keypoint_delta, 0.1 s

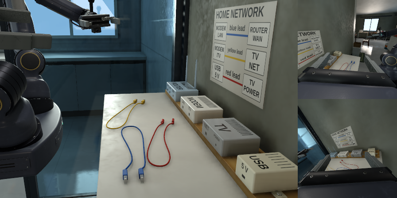R -189 7 431, 79 8 61, 56 30 -77, 110. L -172 -2 1000, 46 7 -89, -89 8 -45, 110. Base. Camera 372, 0 28 96, 100 0 0

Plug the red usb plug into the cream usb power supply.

R500501498500500500500500500 L500500498 B503440500
